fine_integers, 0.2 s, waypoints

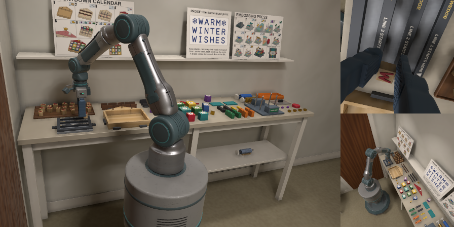R 406 377 64, -1 -1 -100, 98 20 -1, 23. Base. Camera -867 211 609, 90 -21 -38, -19 -98 9
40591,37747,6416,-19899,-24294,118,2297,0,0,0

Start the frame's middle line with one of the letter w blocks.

40389,37659,5273,-19819,-24412,-159,1935,-1,3,2
